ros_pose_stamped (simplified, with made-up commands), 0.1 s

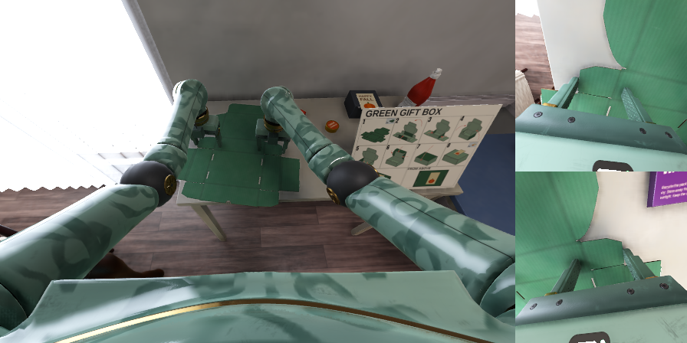R 573 -61 13, 0 1 -100, -14 -99 -1, 78. L 605 172 14, 0 -1 -100, -14 -99 1, 79. Base. Camera 149 -2 583, 50 -1 -87, -2 -100 0
right_pose: {position: {x: 0.5731, y: -0.0614, z: 0.0134}, orientation: {x: -0.997, y: 0.070, z: -0.001, w: 0.007}}
right_gripper: {position: 0.0780}
left_pose: {position: {x: 0.6049, y: 0.1718, z: 0.0137}, orientation: {x: 0.998, y: -0.070, z: 0.002, w: 0.004}}
left_gripper: {position: 0.0788}
base: {forward: 0.0000, left: 0.0000, turn_left: 0.000}

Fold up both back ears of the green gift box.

right_pose: {position: {x: 0.5734, y: -0.0536, z: 0.0189}, orientation: {x: -0.997, y: 0.070, z: -0.014, w: -0.025}}
left_pose: {position: {x: 0.6038, y: 0.1633, z: 0.0191}, orientation: {x: 0.997, y: -0.070, z: 0.020, w: -0.019}}
left_gripper: {position: 0.0780}
base: {forward: 0.0000, left: -0.0001, turn_left: 0.000}
